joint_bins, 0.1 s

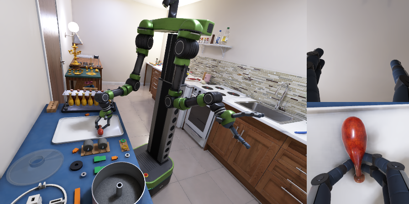R joints -19 11 80 18 -103 40, 525 -53 26, 35 -2 -94, 87 -36 34, 13, tips 0 -16 146, 12 17 147, -12 12 147. L joints 78 -8 131 1 -69 -1, 192 731 376, 22 97 8, 2 7 -100, 126, tips 0 75 145, 12 -74 147, -12 -74 147. Torso joints 709. Base. Camera 864 795 652, -65 -66 -39, -75 65 15

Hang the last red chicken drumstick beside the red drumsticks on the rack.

128 128 128 128 128 128 0 128 124 130 128 131 129 128 130 129 128 128 128 128 128 128 255 128 128 128 128 128 128 128 128 128 128 128 128 128
